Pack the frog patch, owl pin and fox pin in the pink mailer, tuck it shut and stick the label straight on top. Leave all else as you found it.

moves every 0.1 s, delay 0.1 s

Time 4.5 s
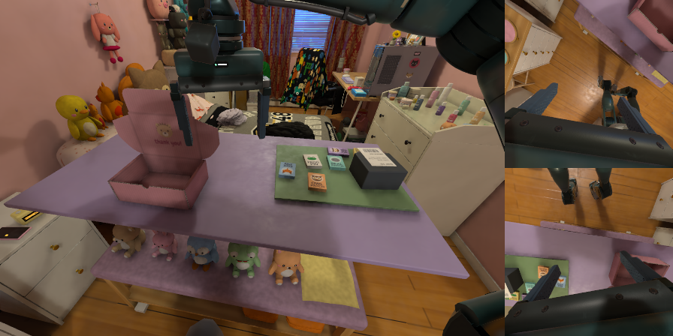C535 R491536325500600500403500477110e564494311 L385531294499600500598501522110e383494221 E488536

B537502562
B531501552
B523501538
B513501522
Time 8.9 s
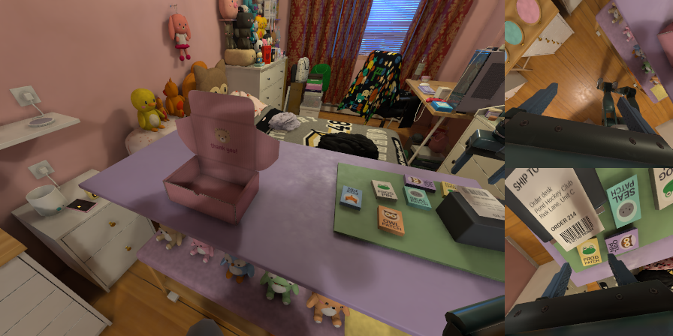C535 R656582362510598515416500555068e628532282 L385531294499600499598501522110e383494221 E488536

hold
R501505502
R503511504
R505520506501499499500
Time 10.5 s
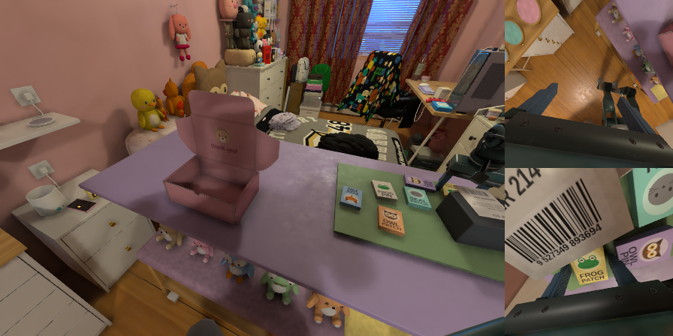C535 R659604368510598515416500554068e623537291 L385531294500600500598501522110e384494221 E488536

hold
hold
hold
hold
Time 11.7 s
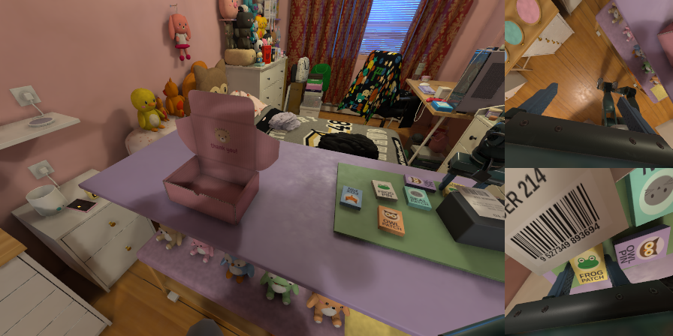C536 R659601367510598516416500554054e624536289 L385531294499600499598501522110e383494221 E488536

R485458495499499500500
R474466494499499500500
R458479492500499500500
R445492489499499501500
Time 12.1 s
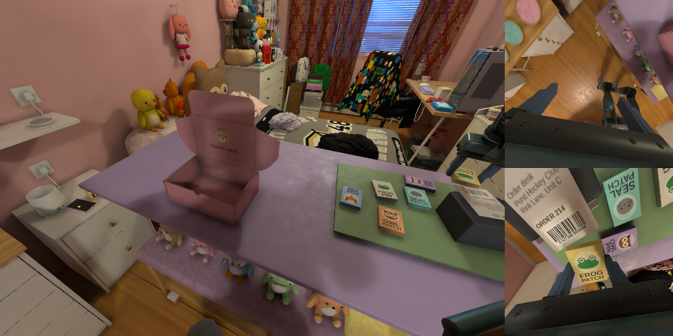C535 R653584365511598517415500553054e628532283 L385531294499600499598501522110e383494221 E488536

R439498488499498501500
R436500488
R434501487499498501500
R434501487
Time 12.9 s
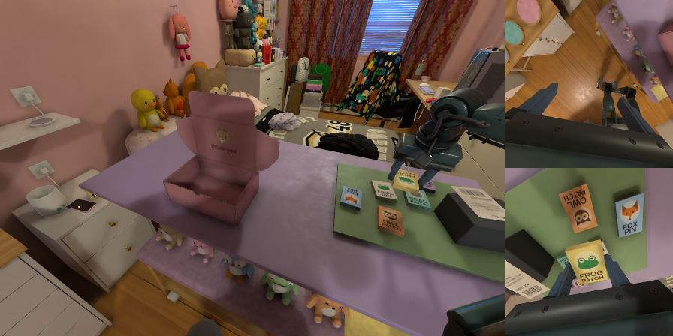C535 R601582354510598517413500549054e630533278 L385532294499600499598501522110e383494221 E488536

R436500488499498501500e487487524
R436501488e482483528
R436501488500498500500
R437499488500498500500
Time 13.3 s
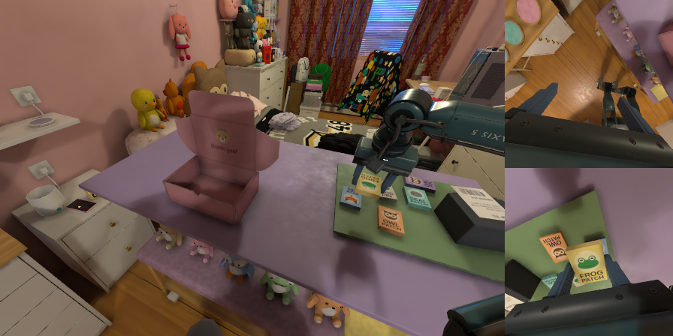C535 R574581348509598517412500547054e624527288 L385531294499600499598501522110e383494221 E488536

R438499488500498501500
R437500489500498501500
R437500490500498501500e458483534
R438500492e453484532
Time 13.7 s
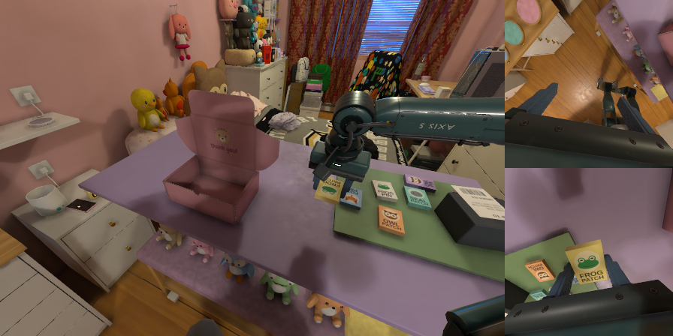C535 R547581343509598517411500545054e610519302 L385531294499600499598501522110e383494221 E488536

R439499501500498500500e449488530
R440500510e446492527
R441500519500498501500
R442499525500498501500
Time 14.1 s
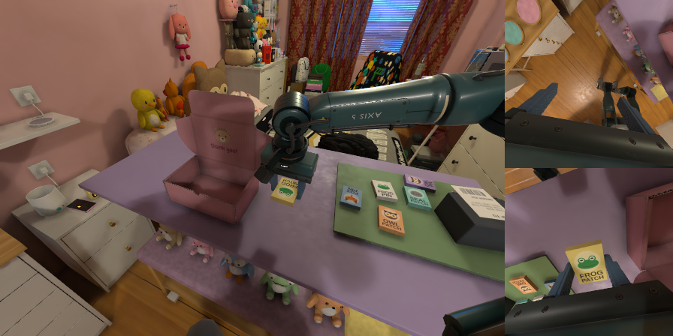C535 R520581342509598517410501543054e588514315 L385531294499600499598501522110e384494221 E488536

R443499527500498501500
R443499528501498500500
R445500527501498500500
R449499525
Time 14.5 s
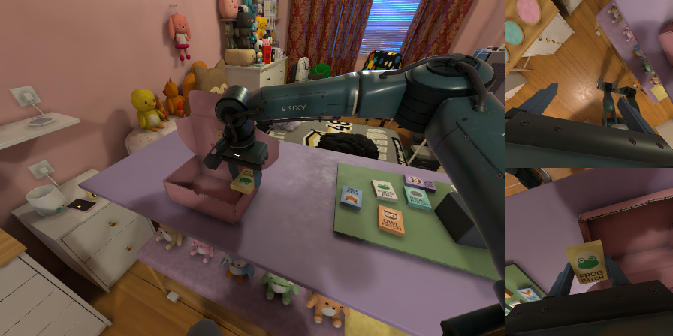C535 R495581352508598517409501541054e562516322 L385531294499600499598501522110e383494221 E488536

R463499520501498501500
R476500514
R489499508
hold
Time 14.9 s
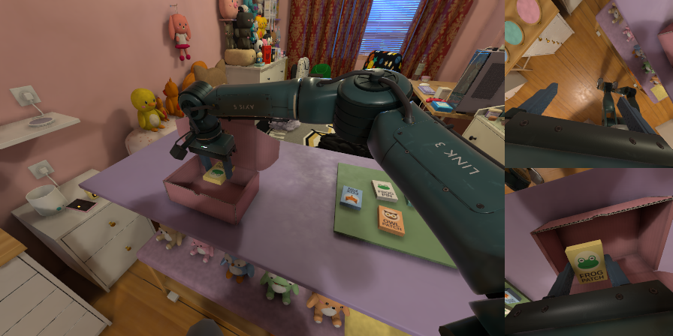C535 R477581359507598517408500538054e543520321 L385531294499600499598501522110e384494221 E488536

hold
hold
hold
hold
R499509501
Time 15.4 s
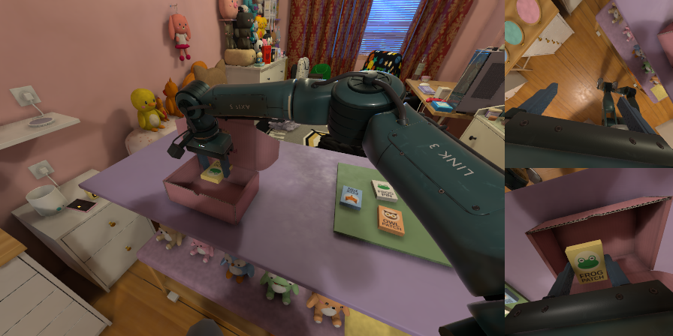C535 R476581360507598517408500538054e542520321 L385531294499600499598501522110e384494221 E488536

R498520503
R496534504
R496543504
R497543503
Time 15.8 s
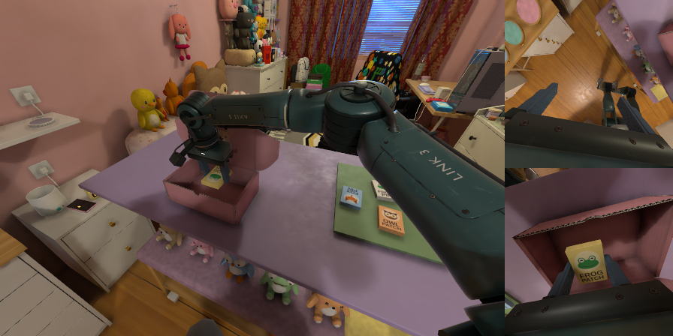C535 R475589361507598517408500538054e540525321 L385531294499600499598501522110e383494221 E488536

R498534502501500500500
R500523501
R500513500500500500516
hold
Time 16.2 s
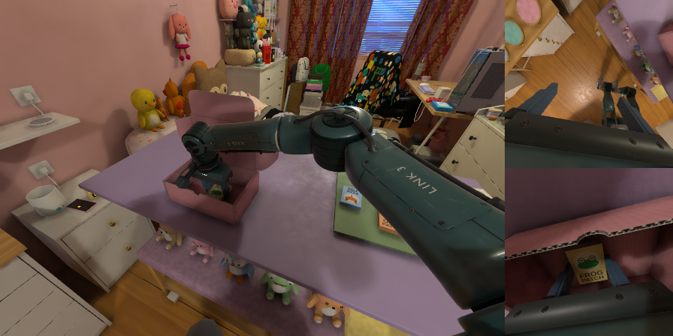C535 R475604362507598518408500538054e538533322 L385531294499600499598501522110e384494221 E488536

R500501500
hold
hold
hold
R500492500
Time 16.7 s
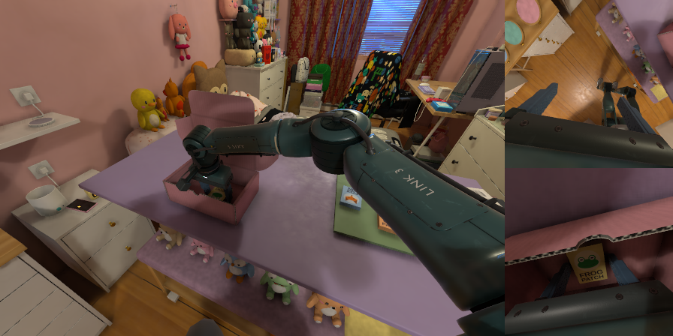C535 R475606362507598518408500538070e538534322 L385531294499600499598501522110e383494221 E488536

R500481500
R500466500e503478498
R502456499500500500509
R509455496
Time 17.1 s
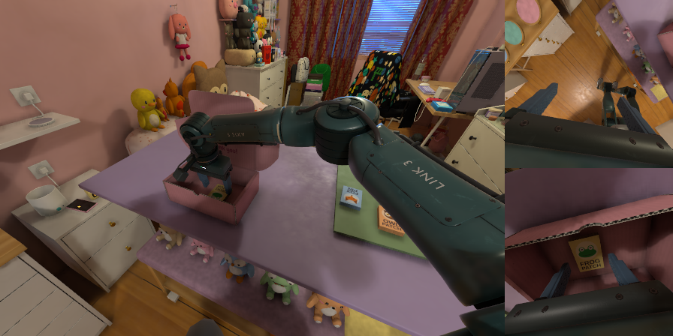C535 R475595362507598518408500538070e538529321 L385531294499600499598501522110e383494221 E488536

R519463491500500499517
R534477484
R547489478501500499526
R556497475
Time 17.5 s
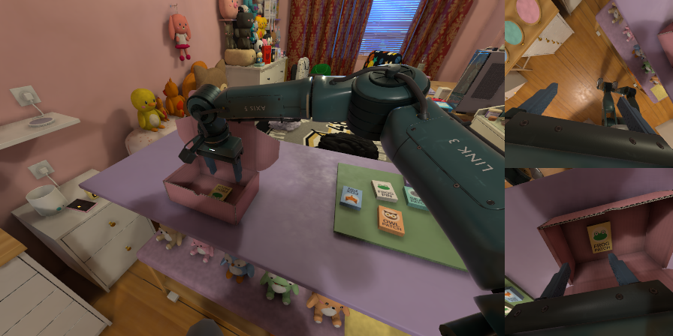C535 R486582357508598519408500538072e549518322 L385532294500600499598500522110e384494221 E488536

R558500473501501499528
R558501473501501499500
R558501474501501499500e557494483
R560501480501501499500e556498479
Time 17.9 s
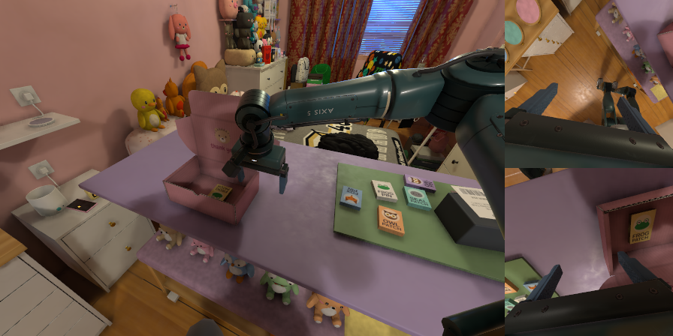C535 R511581346509597522408500539104e575514319 L385531294500600499598500522110e384494221 E488536

R559502488e554504476
R561502499500501499500e553509473
R561501509501501499500e546512472
R561501515e542513470
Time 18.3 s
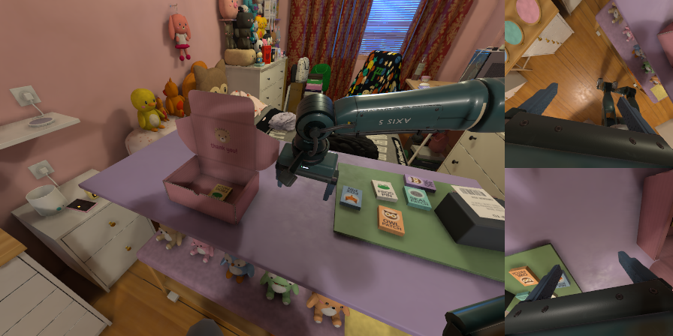C535 R537581344510597523408500540104e600515309 L385531294500600499598500522110e383494221 E488536

R562501518501501498500
R561500518502501498500
R562500518
R562501518501501499500
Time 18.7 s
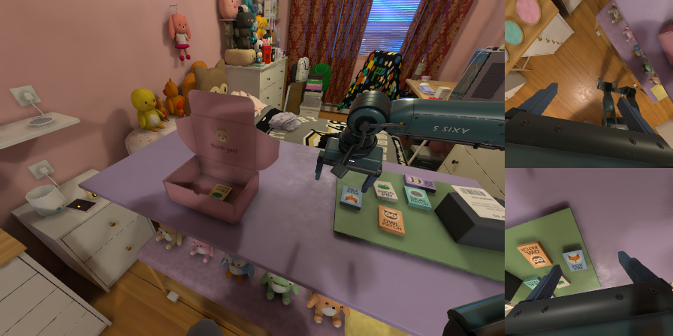C535 R563581352511596525409500540104e617521296 L385531294500600499598501522110e384494221 E488536

R562501518502501499500
R561501518
R561500518502501499500e511507481
R561500518502501498500
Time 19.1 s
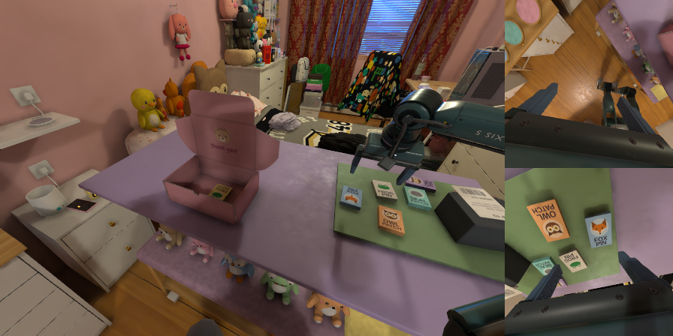C535 R590581360512596527409500541104e627529285 L385531294500600500598501522110e383494221 E488536

R561500518
R561501517501501499500
R560500518502501499500
R558500517
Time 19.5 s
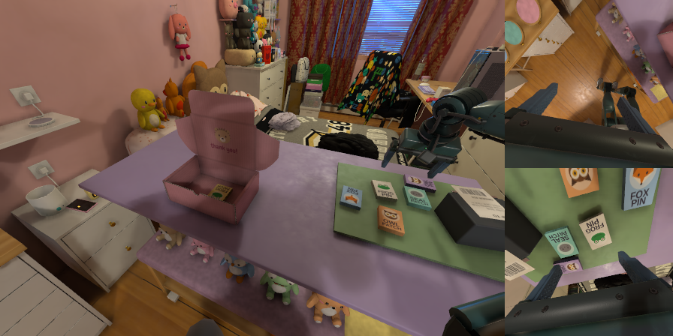C535 R616581368513595529409500542104e629531280 L385531294500600499598501522110e383494221 E488536

R555500517502500498500
R540499513
R525499508
R512499505
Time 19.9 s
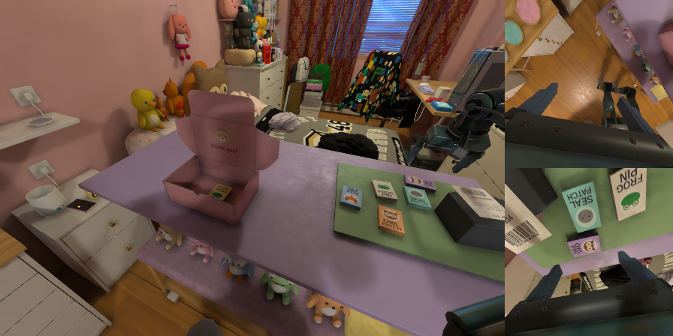C535 R637581375514594530409500542104e628531282 L385531294499600499598501522110e383494221 E488536

R503499502501501500500
hold
hold
R500509501
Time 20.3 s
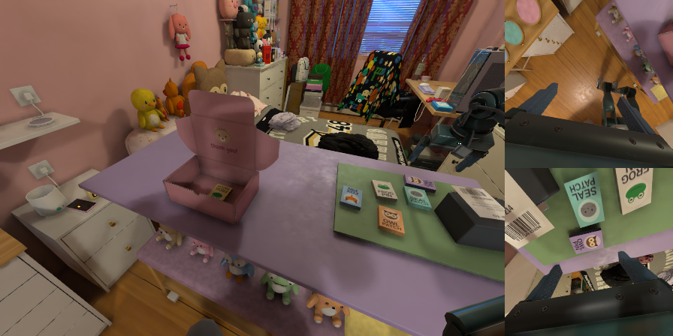C535 R639581376515594531410500543104e628531283 L385531294499600499598501522110e384494221 E488536

R500519501
R500532501500499500500
R501539503e497502505
R503537504e496503510
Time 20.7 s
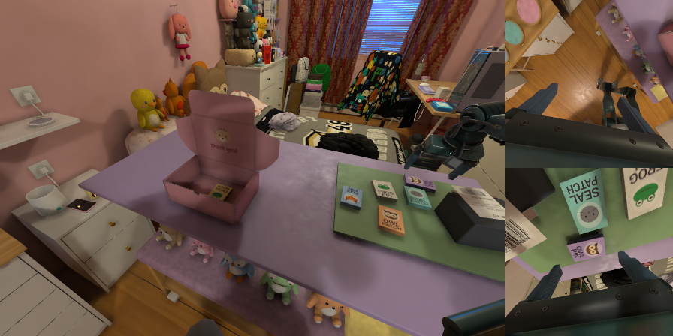C535 R639592376514594531409500542104e628533283 L385531294499600499598501522110e384494221 E488536

R503528506e495504510
R502519504
R501511503
hold
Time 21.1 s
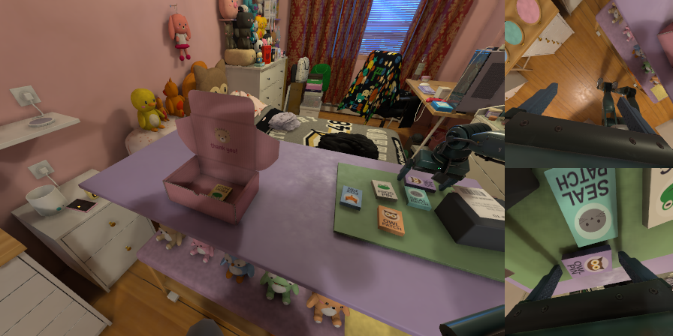C535 R640603378514594531409500542104e625534287 L385531294499600499598501522110e383494221 E488536

hold
R500501500500500500464
hold
R500501500
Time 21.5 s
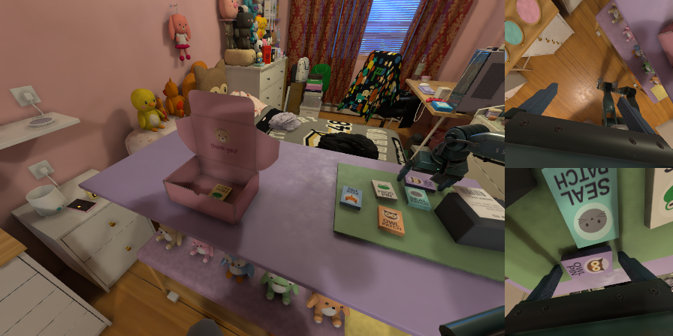C535 R640603378515594531409501542098e625534288 L385531294499600499598501522110e384494221 E488536

hold
hold
hold
hold
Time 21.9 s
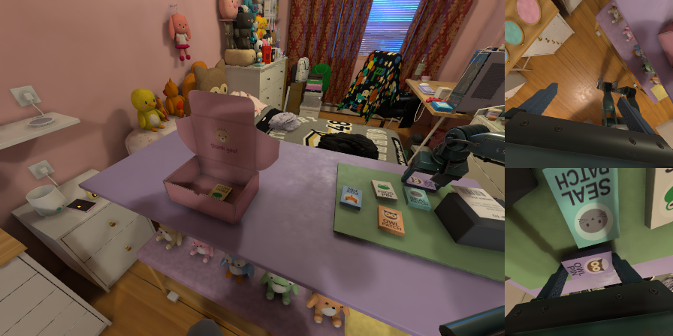C535 R640603378515594531409500542078e625534288 L385531294500600500598501522110e384494221 E488536

hold
R499495499
R498486497
R497471495
R494460493
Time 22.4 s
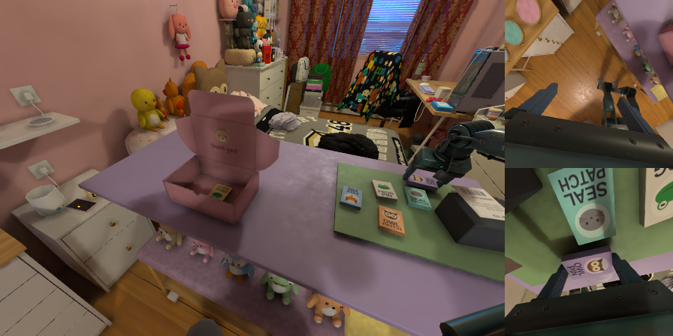C535 R639599377515594531409500542078e626534286 L385531294499600499598501522110e383494221 E488536

R487458493
R476465492
R461478489
R448490485500499500500
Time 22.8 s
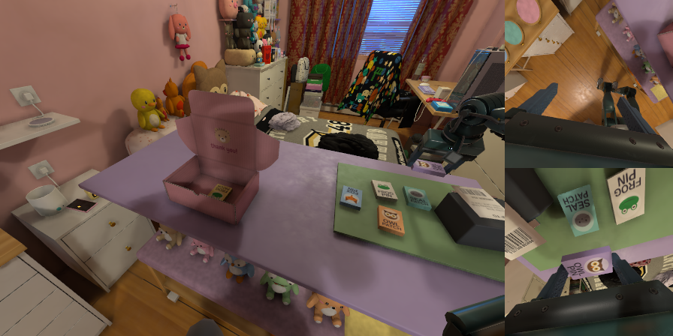C535 R631582374515594532409500542078e629532281 L385531294499600499598501522110e383494221 E488536

R442498483
R440500483e499495500
R439501483e497493506
R439500483e495493510
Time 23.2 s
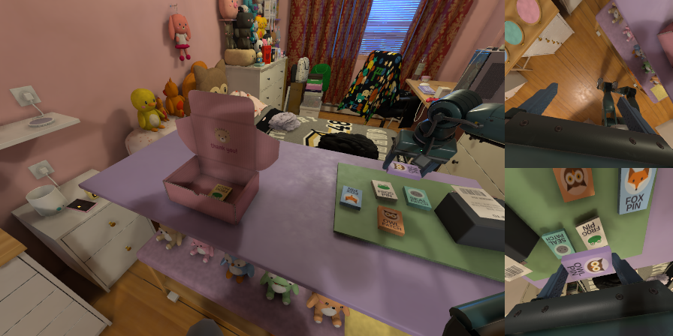C535 R607581366515593532409500542078e630532279 L385531294499600499598501522110e384494221 E488536

R438502482499499501500e492492515
R438501482e489489519
R438501482e485485523
R439501483
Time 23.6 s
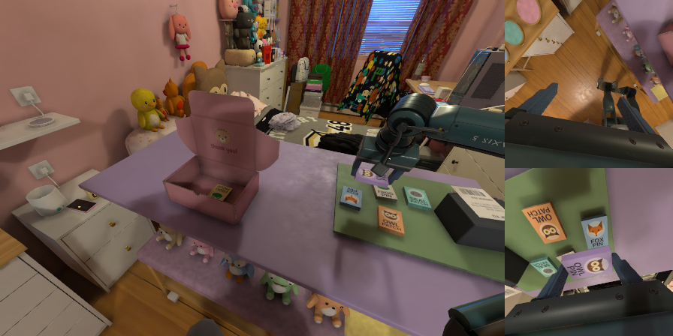C535 R580582358514594532409500541078e626528285 L385532294499600499598501522110e383494221 E488536

R440500483499499500500
R440500483
R439500483
R438501483e461482533
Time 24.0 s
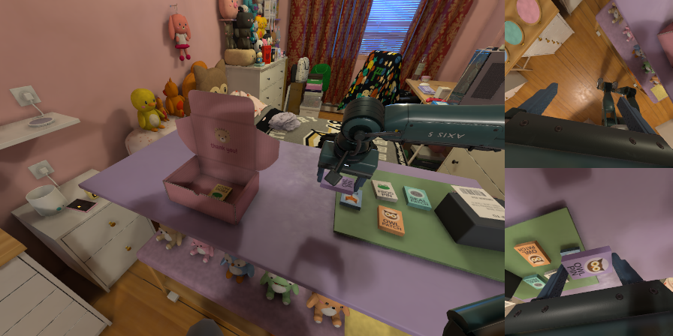C535 R555581350515594531408501540078e616521297 L385531294499600499598501522110e383494221 E488536

R439500484500499501500e455482531
R441500488e451486529
R441500497e448490527
R441500507500499500500
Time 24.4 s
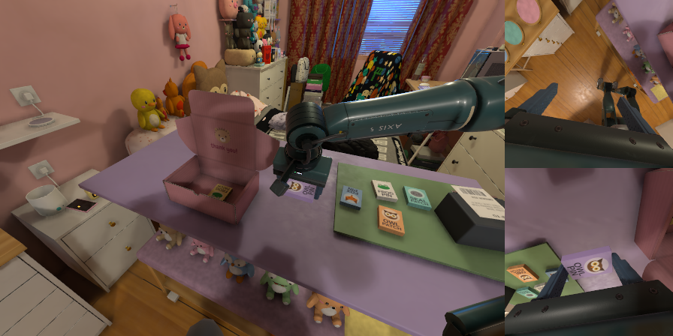C535 R528582343514594531408501540078e596514311 L385531294499600499598501522110e384494221 E488536

R442500517
R442499523
R443499526
R443500526501499501500
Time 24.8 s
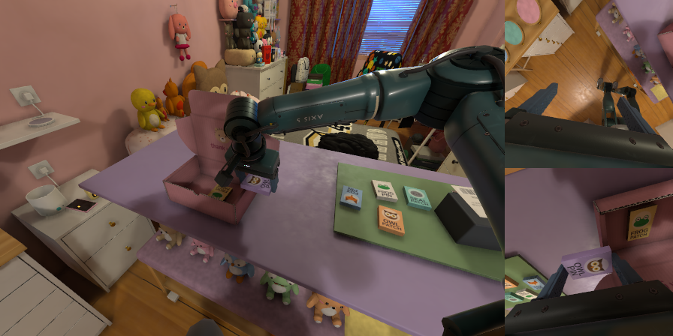C535 R502582350514594531408501539078e571513320 L385531294499600499598501522110e384494221 E488536

R445499525
R449499524
R463499518501499500500
R476499512
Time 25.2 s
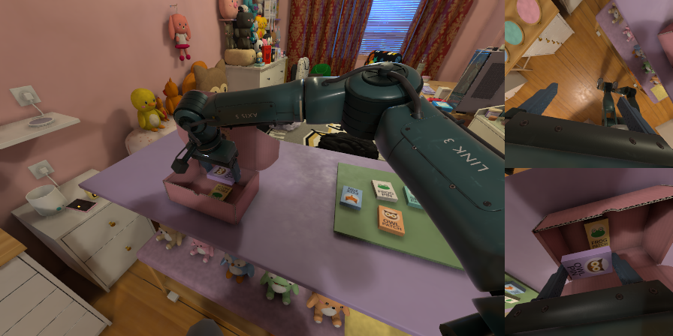C535 R479582359514594531408501539078e546518321 L385531294499600499598501522110e384494221 E488536

R489499508
hold
hold
hold
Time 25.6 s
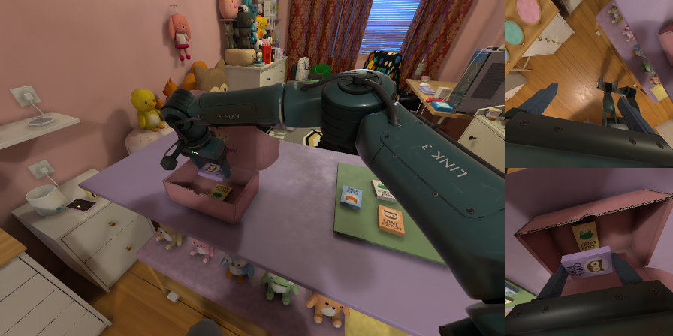C535 R475582361513594532407500538078e538520320 L385531294499600499598501522110e384494221 E488536

hold
hold
R500508501
R500517501
R500528502500499500500
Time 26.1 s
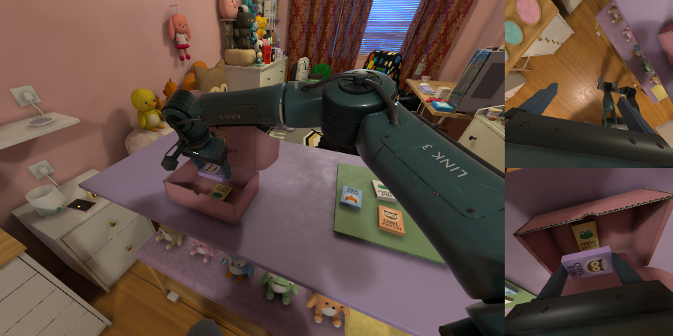C535 R475583361513594532408500538078e539520320 L385531294499600499598501522110e384494221 E488536

R500534502500499501500
R500534501
R500527501
R500517500
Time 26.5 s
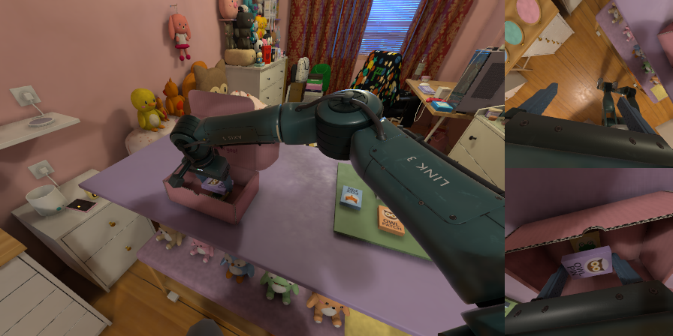C535 R475596362513594532407500537078e538527321 L385531294499600499598501522110e384494221 E488536

R500510500500500500516
R500505500
hold
hold
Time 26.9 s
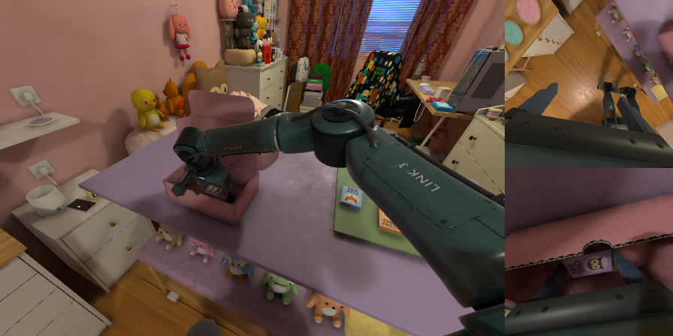C535 R475602362513594532407500537091e537530321 L385531294499600499598501522110e384494221 E488536

hold
hold
R500492500
R500482500
R500468500
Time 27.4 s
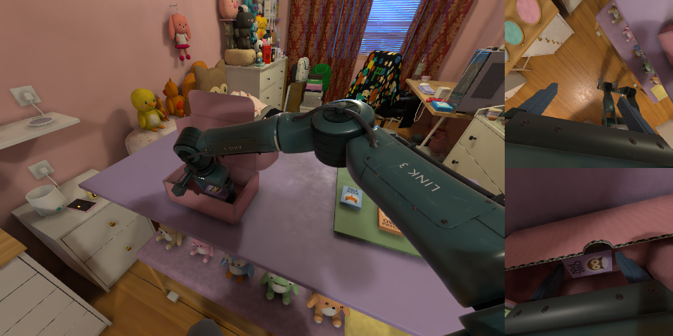C535 R475600362513594532407500537094e538530321 L385531294500600499598501522110e384494221 E488536

R503459499500500500496
R512462494499500500500e516473498
R524470489498500501493e530475500
R538483483496501502500
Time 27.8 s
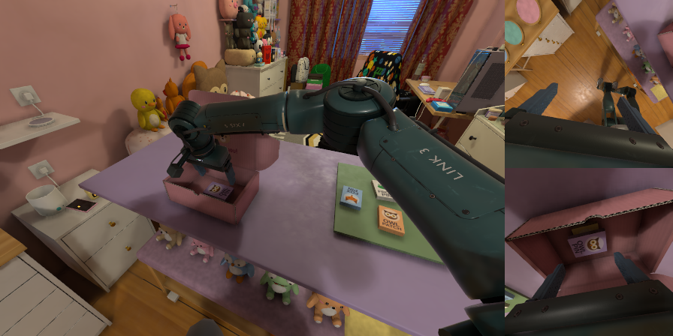C535 R477585361512594531407500537090e541521321 L385531294500600499598501522110e384494221 E488536

R549495478495501502497
R554500476495501502500
R554501475495502502497
R555501474494502502500
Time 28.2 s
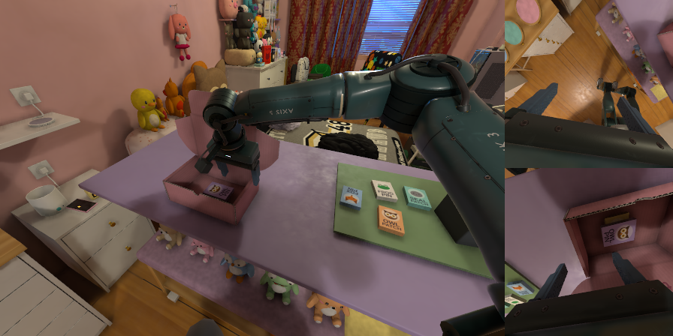C535 R496581353510596526408499538084e564515321 L385531294500600499598501522110e383494221 E488536

R556502475494501502500
R556502481494501502500
R555502489494501502500
R556501501495501501500e547508475
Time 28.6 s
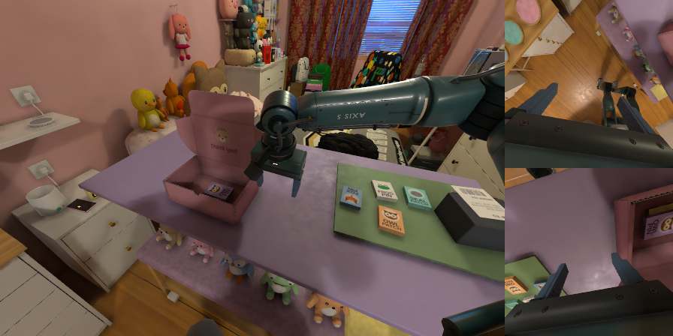C535 R520581344507598519408499540081e590516315 L385531294500600499598501522110e383494221 E488536

R557502511495501501500e542509474
R556502517494502502500e535512476
R556501520495502502500e529512478
R555501520495501502500e523509480
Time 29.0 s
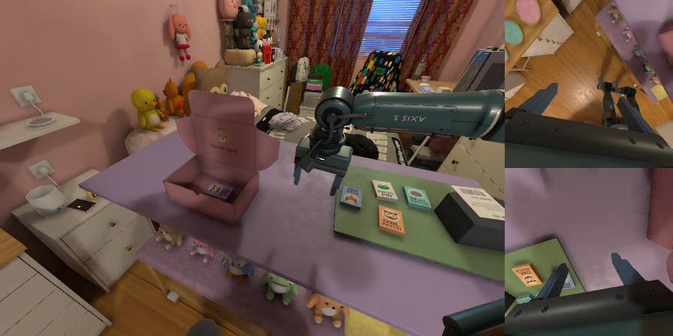C535 R545581348504599511409499542081e608521305 L385531294500600499598501522110e383494221 E488536

R556501520495501502500
R554501519496501501500
R550501517496501501500
R537501513497501501500
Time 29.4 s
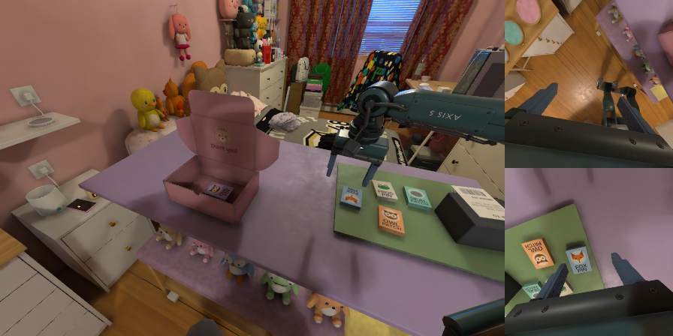C535 R568582357501600503410499543081e617525297 L385531294500600499598501522110e383494221 E488536

R524500509
R511500505499500500500
hold
hold
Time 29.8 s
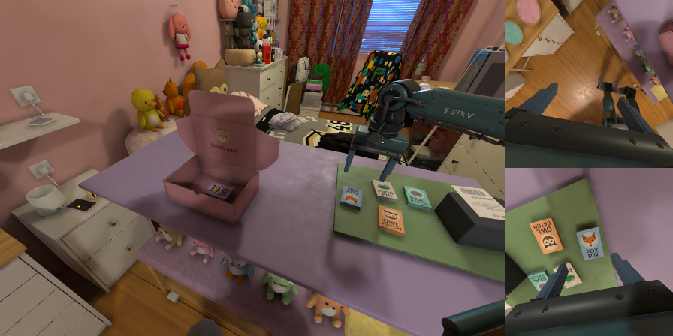C535 R580582361499600500410500544081e619527296 L385531294500600500598501522110e384494221 E488536

hold
R498508499
R495518497
R493531496501500499500
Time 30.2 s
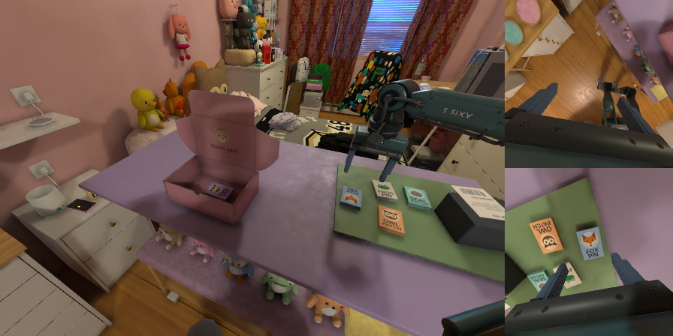C535 R580583361500600500410500544081e618527296 L385531294499600499598501522110e384494221 E488536

R493538496501499499500
R495537497e498507504
R497530499e498504503
R499520499
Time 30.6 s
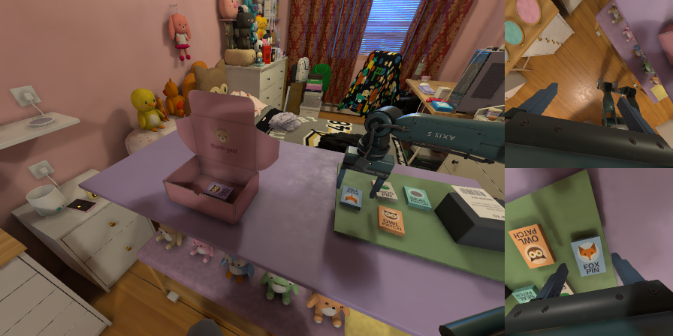C535 R577598359501600500410500543081e618531297 L385531294499600499598501522110e383494221 E488536

R500512499
R500504500
hold
R500500500500500500464
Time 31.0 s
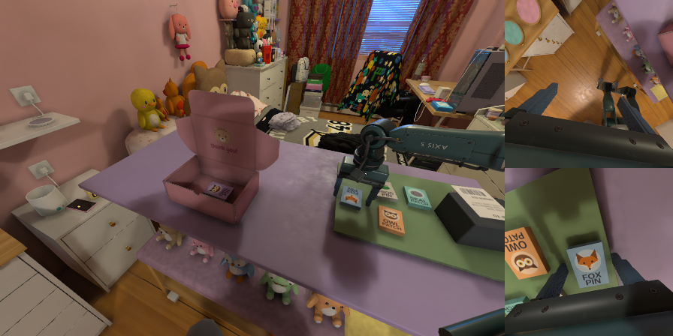C535 R577604359500600500410500543081e618532298 L385531294500600499598501522110e383494221 E488536

hold
R500500500
hold
hold
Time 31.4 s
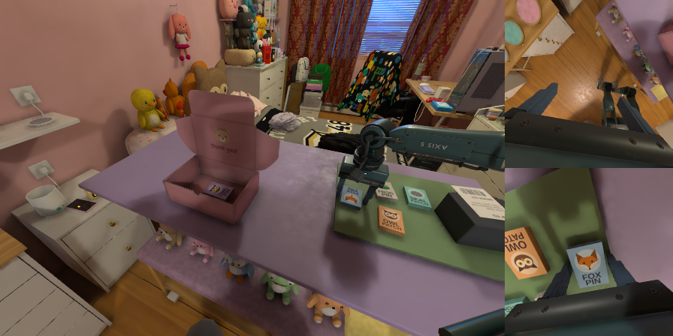C535 R577604359500600500410500543060e618532298 L385531294499600499598501522110e384494221 E488536

hold
hold
hold
R500493500
R498484500
